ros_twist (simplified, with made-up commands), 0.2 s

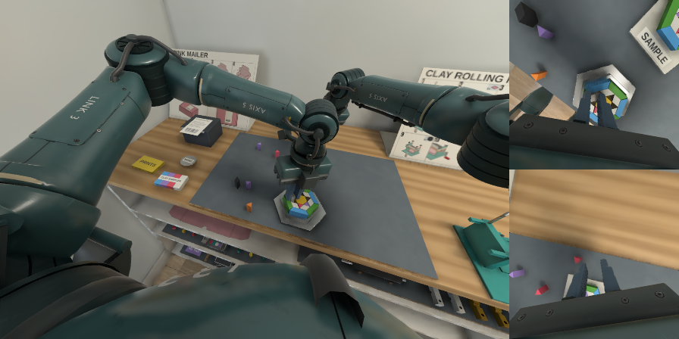R 672 -8 79, 33 17 -93, 43 -90 -1, 25. L 391 20 62, -1 4 -100, 51 -86 -4, 13. Base. Camera 106 27 418, 67 23 -70, 33 -95 0

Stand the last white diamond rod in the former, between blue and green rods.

right_twist: {linear: {x: 0.000, y: 0.000, z: 0.000}, angular: {x: 0.00, y: 0.00, z: 0.00}}
right_gripper: {position: 0.025}
left_twist: {linear: {x: 0.000, y: 0.000, z: -0.002}, angular: {x: 0.00, y: 0.00, z: 0.00}}
left_gripper: {position: 0.028}
cmd_vel: {linear: {x: 0.000, y: 0.000}, angular: {z: 0.00}}
